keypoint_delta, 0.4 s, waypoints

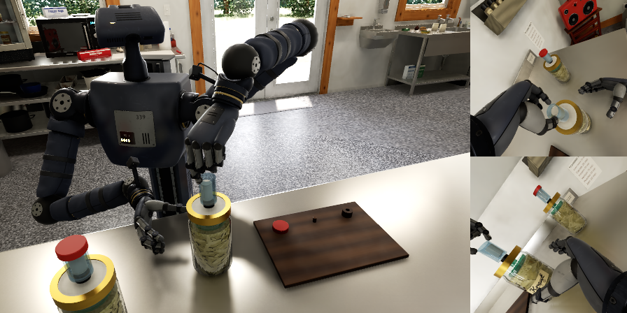R -153 480 555, 93 0 -38, -38 1 -93, 96, tips 15 -12 123, 21 106 124, 4 106 125, -13 107 122, -28 103 103. L -63 315 517, 0 100 0, 57 0 82, 17, tips 15 -25 124, 15 -69 125, 7 -44 72, -10 -41 63, -21 -39 59. Camera 568, -1 48 88, 100 2 0

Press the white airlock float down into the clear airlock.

R500500500t500500500i500500500m500500500r500500500l500502499 L500498501504500505497500495t500508500i500493500m500501502r500500502l500500501
